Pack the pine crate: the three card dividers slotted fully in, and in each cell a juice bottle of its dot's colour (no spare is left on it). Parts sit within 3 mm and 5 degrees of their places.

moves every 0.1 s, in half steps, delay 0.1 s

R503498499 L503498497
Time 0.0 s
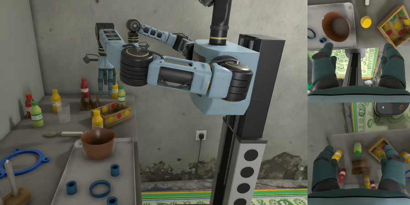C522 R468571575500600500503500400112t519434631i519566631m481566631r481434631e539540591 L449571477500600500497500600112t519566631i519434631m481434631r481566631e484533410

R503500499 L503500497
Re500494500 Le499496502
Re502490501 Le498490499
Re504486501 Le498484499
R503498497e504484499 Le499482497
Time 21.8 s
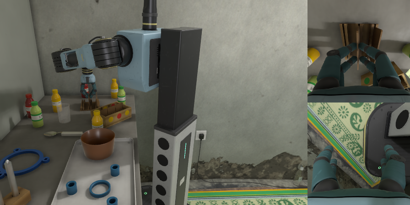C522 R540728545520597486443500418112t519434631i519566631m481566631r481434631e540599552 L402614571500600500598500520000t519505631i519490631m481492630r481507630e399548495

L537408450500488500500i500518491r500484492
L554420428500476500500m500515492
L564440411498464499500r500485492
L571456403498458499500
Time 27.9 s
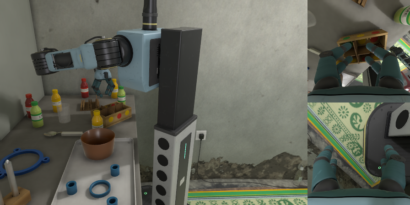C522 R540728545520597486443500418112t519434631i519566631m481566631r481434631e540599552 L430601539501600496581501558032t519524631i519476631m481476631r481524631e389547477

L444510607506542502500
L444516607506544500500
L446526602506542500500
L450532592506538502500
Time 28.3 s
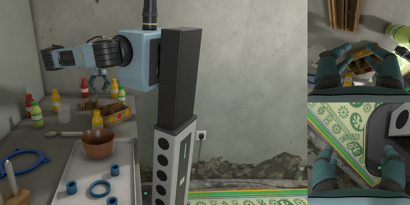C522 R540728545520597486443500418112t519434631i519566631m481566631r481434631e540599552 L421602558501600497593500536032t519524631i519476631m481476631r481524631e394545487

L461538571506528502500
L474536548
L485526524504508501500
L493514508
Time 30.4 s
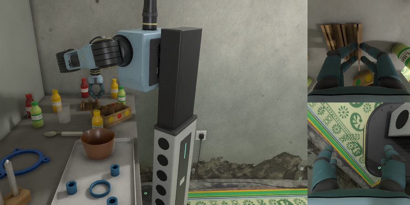C522 R540728545520597486443500418112t519434631i519566631m481566631r481434631e540599552 L413618574500600500598500519002t519508631i519490631m481488631r481512631e403551499

Lt499500500i500501500m500504500r500501500
L501496498t500496498i500508497m500505498r500495498
L501480498t500491495i500515492m500511494r500488494
L501460496t500487493i500520489m500516491r500482491
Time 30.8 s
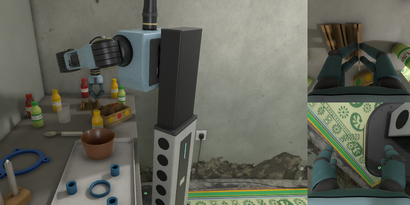C522 R540728545520597486443500418112t519434631i519566631m481566631r481434631e540599552 L413618574500600500598500519000t518507631i519492632m481493630r481509630e403551499

L512436485r500484492
L526422469500496500500m500514493r500485493
L542424449500484500500
L555436435500472500500r500486493
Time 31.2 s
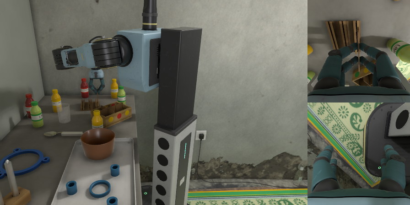C522 R540728545520597486443500418112t519434631i519566631m481566631r481434631e540599552 L416606570500600501598500522000t518506630i519493631m481494629r481507630e399546495

L563452427498462499500
L566462424498458499500
L568470423498456499500
L569474421498456499500
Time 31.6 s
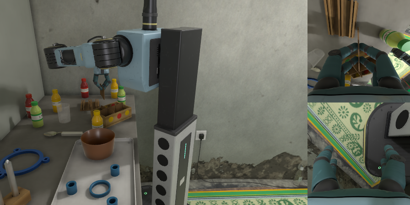C522 R540728545520597486443500418112t519434631i519566631m481566631r481434631e540599552 L426599559499600501592500540000t518506630i519493631m481494629r481507630e395544490

L570480419499454497500
L570484419499454497500
L569492421499456497500
L568500425498460499500
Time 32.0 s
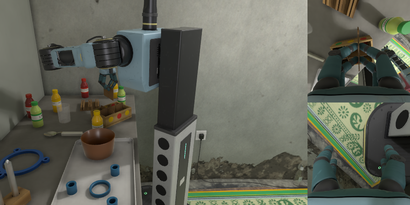C522 R540728545520597486443500418112t519434631i519566631m481566631r481434631e540599552 L437596546500600501578500563000t518506630i519493631m481494629r481507630e392545485

L555512437498470499500
L542520454498480499500
L525518473
hold
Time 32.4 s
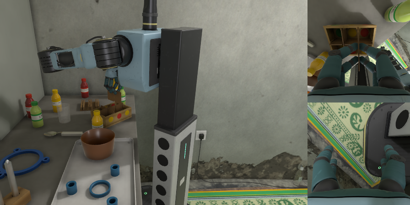C522 R540728545520597486443500418112t519434631i519566631m481566631r481434631e540599552 L446598536500600501566500575000t518506630i519493631m481494629r481507630e392548483

hold
hold
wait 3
L501512498500502500500
L501524498500504500500
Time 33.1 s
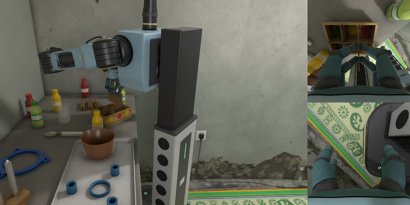C522 R540728545520597486443500418112t519434631i519566631m481566631r481434631e540599552 L447599536500600500566500575000t518506630i519493631m481494629r481507630e392548483

L501532498
L499534497502504501500
L501536498
L501544498
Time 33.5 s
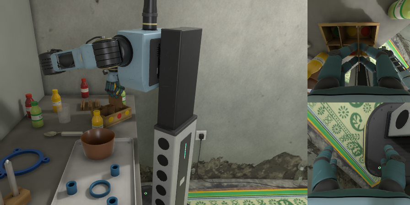C522 R540728545520597486443500418112t519434631i519566631m481566631r481434631e540599552 L447603536500600500567500574000t518506630i519493631m481494629r481507630e392550482

L501558498
L501568498
L501564498
L501550498i500519489m500513493
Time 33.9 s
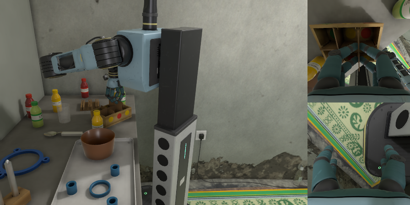C522 R540728545520597486443500418112t519434631i519566631m481566631r481434631e540599552 L447612536500600500568500574000t518506630i519493631m481494629r481507630e393553481

L501536498
L501524498
hold
hold
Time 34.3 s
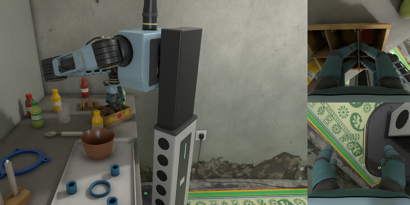C522 R540728545520597486443500418112t519434631i519566631m481566631r481434631e540599552 L447619536500600501568500574000t518506630i519493630m481494629r481507629e394556481

hold
L501512498t501488494i499521489m499514493r499485493
L501514498t501487494i499521488m499515493r499485492
hold
Lt500487494i500520489m500516491r500483491
hold
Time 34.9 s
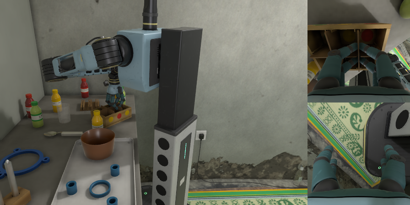C522 R540728545520597486443500418112t519434631i519566631m481566631r481434631e540599552 L447619536500600501568499574000t519505630i519493630m481493629r481507629e394556481

hold
L501506498t500494497i500511495m500508496r500492496
L501502498499498497500t501500500i500501500m500500501r500501500
L501500498t500502500i500498500m500498500r500502500
L501498498t500504500i500496500m500496500r500504500
L501480498t500512500i500489500m500489500r500511501
L499454497t500518500i500484500m500483501r500517501e496486501
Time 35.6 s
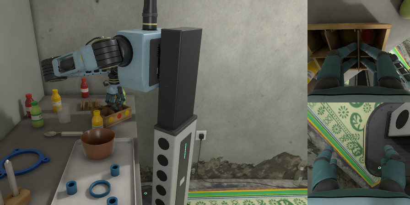C522 R540728545520597486443500418112t519434631i519566631m481566631r481434631e540599552 L447619536501600501567499574007t519511630i519488631m481489629r481511629e394556481

L492422499t500513500i500488500m500488501r500512501e490474498
L478402501500496500500t500506501m500493501r500506501
L444410507499488502500r500502501
L410430514499476502500
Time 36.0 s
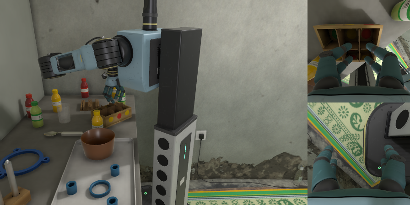C522 R540728545520597486443500418112t519434631i519566631m481566631r481434631e540599552 L445606536501600501566499575031t519524631i519476631m481477630r481523631e392553480

L382452519499468502500
L371466521500462500500
L367474522500460500500
L367480522500460500500
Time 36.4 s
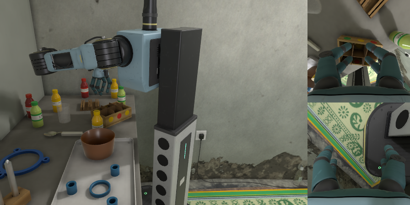C522 R540728545520597486443500418112t519434631i519566631m481566631r481434631e541599552 L422598540501600500549499587031t519523631i519476631m481477631r481524631e388546472

L367482522499460502500
L367486522499460502500
L365488521499460502500
L364490523501460503500
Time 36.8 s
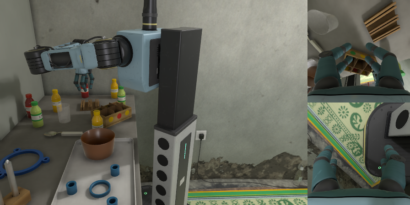C522 R540728545520597486443500418112t519434631i519566631m481566631r481434631e541599552 L402595544501600500530500595031t519523631i519476631m481477631r481524631e387544469

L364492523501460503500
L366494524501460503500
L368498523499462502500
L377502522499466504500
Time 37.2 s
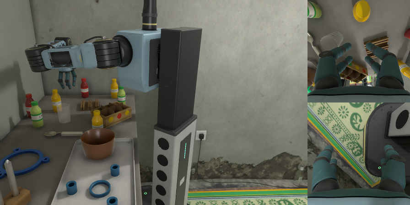C522 R540728545520597486443500418112t519434631i519566631m481566631r481434631e541599552 L376594548502600500504500600031t519523631i519476631m481477631r481524631e387542473

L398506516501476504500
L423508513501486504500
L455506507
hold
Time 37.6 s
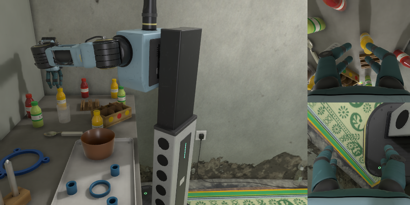C522 R540728545520597486443500418112t519434631i519566631m481566631r481434631e541599552 L362595550501600500493500600031t519523631i519476631m481477631r481524631e389541478

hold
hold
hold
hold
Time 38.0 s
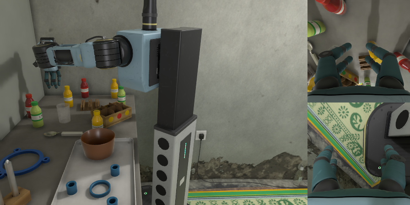C522 R540728545520597486443500418112t519434631i519566631m481566631r481434631e541599552 L361595551500600500493500600031t519523631i519476631m481477631r481524631e390541480

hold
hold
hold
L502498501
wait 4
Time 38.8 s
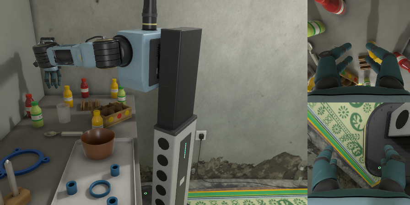C522 R540728545520597486443500418112t519434631i519566631m481566631r481434631e541599552 L361595551500600500493500600031t519523631i519476631m481477631r481524631e390541480

L514500516
L525500537
L540498566
L551498582
L550498580
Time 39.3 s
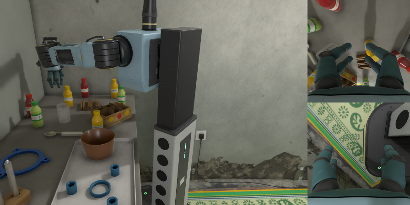C522 R540728545520597486443500418112t519434631i519566631m481566631r481434631e541599552 L364595556500600500493500600031t519523631i519476631m481477631r481524631e392540485

L543498564
L525498537502500501500
hold
hold
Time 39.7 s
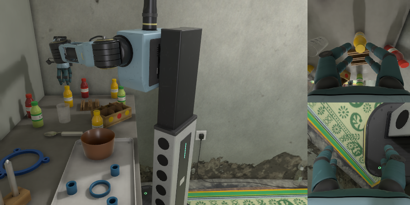C522 R540728545520597486443500418112t519434631i519566631m481566631r481434631e541599552 L371595568500600499493501600031t519523631i519476631m481477631r481524631e399539497

hold
hold
hold
hold
L501518498t499494500i500504501m500504501r500495500
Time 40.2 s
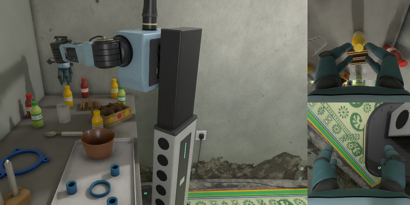C522 R540728545520597486443500418112t519434631i519566631m481566631r481434631e541599552 L371595569500600500493500600031t519523631i519476631m481477631r481524631e400539498

L499538497
L499554497t500494500i500504500m500504500r500495500
L499554497t500494500i500505500m500506500r500495500
L501542498t500494500i500506500m500506500r500495500
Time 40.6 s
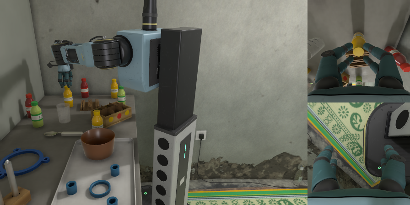C522 R540728545520597486443500418112t519434631i519566631m481566631r481434631e541599552 L371602569500600500493500600021t519517631i519480631m481480631r481519631e400542498

L501528498t500494500r500495500
Lt500494500i500505500m500506500r500495500
Lt500494500i500506500m500506500r500495500
Lt500494500i500506500m500506500r500495500
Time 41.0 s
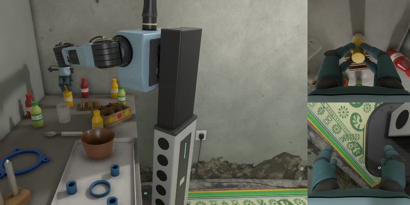C522 R540728545520597486443500418112t519434631i519566631m481566631r481434631e541599552 L371606569500600500493500600008t518510631i519486631m481487631r481513631e402544499

Lt500495500i500506500m500506500r500495500
L501500496i500506500m500506500r500495500
Li500506500m500502499r500494500
Lt500496498i500503498m500505497r500496498
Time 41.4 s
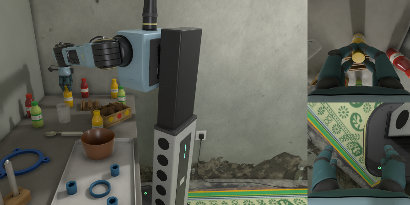C522 R540728545520597486443500418112t519434631i519566631m481566631r481434631e540599552 L371606569500600500493500600000t519506632i519492632m481490632r481509632e401544499

L501498498t500492496i500507496m500510495r500492496
L501478498i500508495m500511495r500491495
L503452497i500508496r500492496
L518418492500496500500
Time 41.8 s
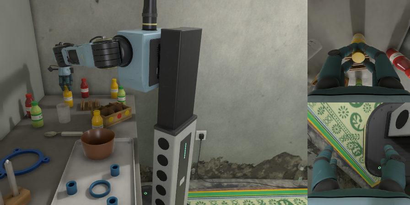C522 R540728545520597486443500418112t519434631i519566631m481566631r481434631e540599552 L371605569500600500493500600000t520505631i519492631m481491631r481507631e401544499

L538398484500492500500
L570402472500484500500
L598420459500474500500
L620440452501466498500
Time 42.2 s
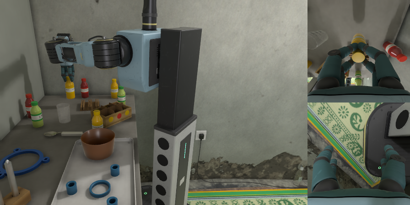C522 R540728545520597486443500418112t519434631i519566631m481566631r481434631e541599552 L378590567499600500487499599000t520505631i519492631m481491631r481507631e396538493

L630456447499464497500
L632466446499462497500
L636474447499462497500
L636480447499462497500
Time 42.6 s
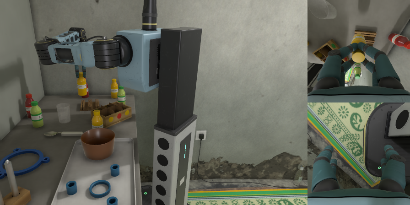C522 R540728545520597486443500418112t519434631i519566631m481566631r481434631e541599552 L399582558499600501467499594000t520505631i519492631m481491631r481507631e391538483

L636484447499462497500e498498495
L637488445497462497500e499484502
L637492445497462497500
L639498446497462497500
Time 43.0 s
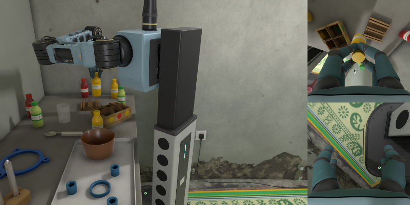C522 R540728545520597486443500418112t519434631i519566631m481566631r481434631e541599552 L422580550499600501447499585000t520505631i519492631m481491631r481507631e390537481

L638502448499462497500
L634508448499464497500
L627514450499468497500
L604520459499478497500
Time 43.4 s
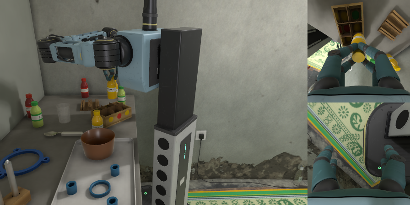C522 R540728545520597486443500418112t519434631i519566631m481566631r481434631e541599552 L444580542499600501430499571000t520505631i519492631m481492631r481507631e392536486

L577524468
L545520482
L520510490498498499500
L506502496
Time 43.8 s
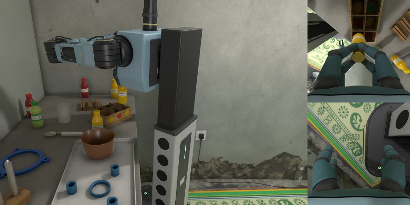C522 R540728545520597486443500418112t519434631i519566631m481566631r481434631e541599552 L456584537500600500425500566000t520505631i519492631m481492631r481507631e395538492

hold
hold
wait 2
L501510496
L501524496503500499500
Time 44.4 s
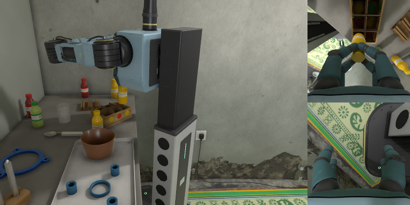C522 R540728545520597486443500418112t519434631i519566631m481566631r481434631e541599552 L457584537500600500424500565000t520505631i519492631m481492631r481507631e396538492

L501534496
L501540496
L501554498500500500500
L501568498
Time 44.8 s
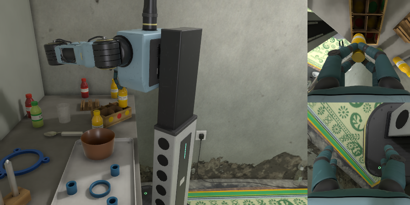C522 R540728545520597486443500418112t519434631i519566631m481566631r481434631e541599552 L457590537500600500424500565000t520505631i519492631m481492631r481507631e395541491

L501570498
L501560496
L501542496
L501524496
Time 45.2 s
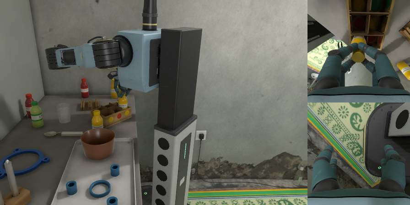C522 R540728545520597486443500418112t519434631i519566631m481566631r481434631e541599552 L457603537500600500424500565000t520505631i519492631m481492631r481507631e396547490

L501510498
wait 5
L499500496
hold
hold
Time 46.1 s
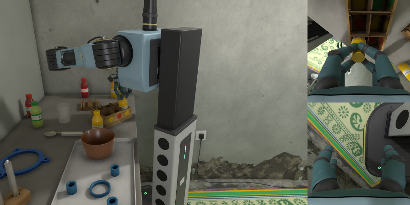C522 R540728545520597486443500418112t519434631i519566631m481566631r481434631e541599552 L457604537500600500424500565000t520505631i519492631m481492631r481507631e396547490

hold
L501500498500498500500
Lt499500499i500502498m500503498r500499499
Lt499511500i500492500m500493500r500509500
Lt499517500i500485500m500486500r500515500
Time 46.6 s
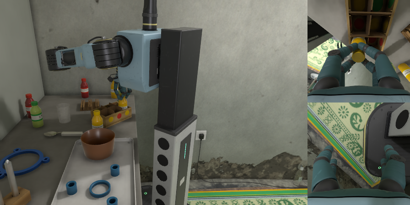C522 R540728545520597486443500418112t519434631i519566631m481566631r481434631e541599552 L457604537500600500424500565000t520505631i519492631m481492631r481507631e396547490

Lt499517500i500485500m500484500r500516500
L501496498t499514499i500490500m500489500r500514500
L501478498t500506500m500495500r500506500
L499452497t500501500r500501500
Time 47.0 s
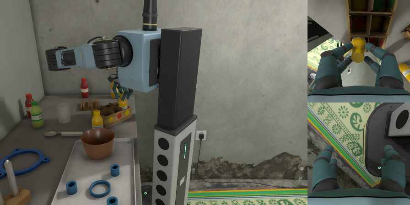C522 R540728545520597486443500418112t519434631i519566631m481566631r481434631e541599552 L457604537500600500424500565029t518523631i519478631m481478631r481523631e396547490

L495418496500498500500
L482398496500494500500
L453406496500482500500
L425430494500470500500
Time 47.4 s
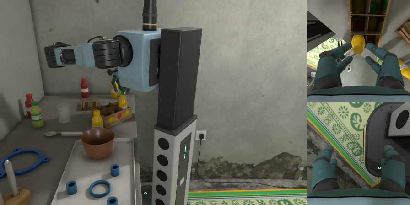C522 R540728545520597486443500418112t519434631i519566631m481566631r481434631e541599552 L455591536500600500422500563031t519524631i519477631m481477631r481524631e394541489

L411458493501460498500
L411476493503456499500
L417486493502454501500
L421490495502452501500
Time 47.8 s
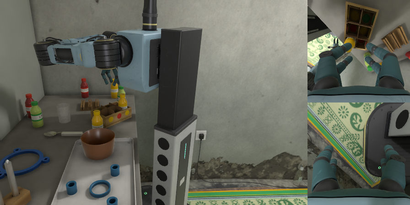C522 R540728545520597486443500418112t519434631i519566631m481566631r481434631e541599552 L442584536502600501412501547031t519524631i519477631m481477631r481524631e390538480

L423492495500452500500
L421494495500452500500
L422498493502452501500
L422498493502452501500
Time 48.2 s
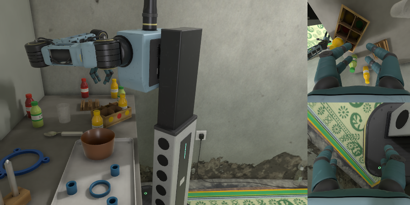C522 R540728545520597486443500418112t519434631i519566631m481566631r481434631e541599552 L429582535502600502402501521031t519524631i519477631m481477631r481524631e387538471

L424500494502452501500
L423500495501452503500
L423500495501452503500
L421500495501452503500
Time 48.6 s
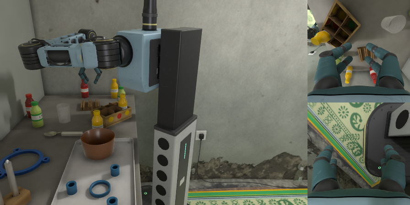C522 R540728545520597486443500418112t519434631i519566631m481566631r481434631e541599552 L413582534500600503401501489031t519524631i519477631m481477631r481524631e385538462

L424502494502452501500
L424504494502452501500
L423504495501452503500
L423504495501452503500
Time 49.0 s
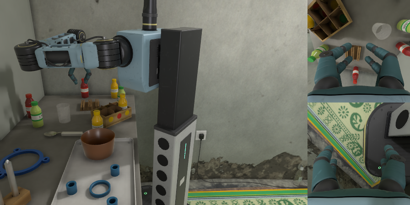C522 R540728545520597486443500418112t519434631i519566631m481566631r481434631e541599552 L402583534500600504406501465031t519524631i519477631m481477631r481524631e385538458

L423504495501452503500
L423506495501452503500
L423506495501452503500
L421508495501452503500
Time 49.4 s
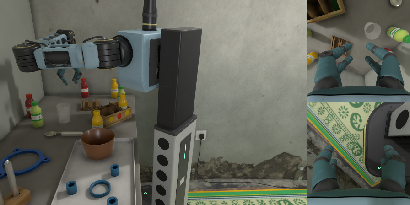C522 R540728545520597486443500418112t519434631i519566631m481566631r481434631e541599552 L388584533498600504420501440031t519524631i519477631m481477631r481524631e385538455

L423508495501454503500
L423508495501454503500
L423508495501452503500
L424510494501452503500
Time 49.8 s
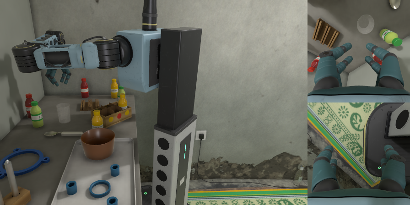C522 R540728545520597486443500418112t519434631i519566631m481566631r481434631e541599552 L373585532496600503443500418031t519524631i519477631m481477631r481524631e385539455

L425510494501452504500
L425512496501452504500
L425512496501452504500
L425512496501452503500
